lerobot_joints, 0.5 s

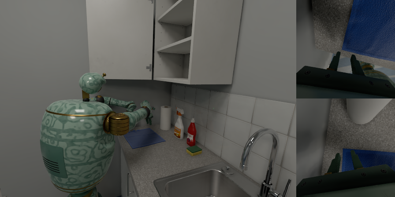R joints 94 5 -88 34 -134 93 26, 700 -141 65, 27 -10 -96, -37 -93 0, 33. L joints 104 -2 -109 58 -107 115 -21, 504 19 65, -23 19 -95, -63 -77 0, 33. Torso joints 323. Camera -492 -658 562, 90 40 -18, 41 -91 2
{"right_j1.pos": 94.3, "right_j2.pos": 4.5, "right_j3.pos": -88.1, "right_j4.pos": 34.4, "right_j5.pos": -134.3, "right_j6.pos": 93.2, "right_j7.pos": 25.7, "right_grip.pos": 30, "left_j1.pos": 104.3, "left_j2.pos": -2.1, "left_j3.pos": -109.2, "left_j4.pos": 58.3, "left_j5.pos": -106.6, "left_j6.pos": 115.2, "left_j7.pos": -20.5, "left_grip.pos": 30, "t1.pos": 323.3}

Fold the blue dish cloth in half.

{"right_j1.pos": 92.3, "right_j2.pos": 6.7, "right_j3.pos": -88.1, "right_j4.pos": 38.8, "right_j5.pos": -135.1, "right_j6.pos": 91.4, "right_j7.pos": 28.9, "right_grip.pos": 30, "left_j1.pos": 101.9, "left_j2.pos": -1.6, "left_j3.pos": -109.0, "left_j4.pos": 60.5, "left_j5.pos": -107.3, "left_j6.pos": 112.7, "left_j7.pos": -17.4, "left_grip.pos": 30, "t1.pos": 323.2}
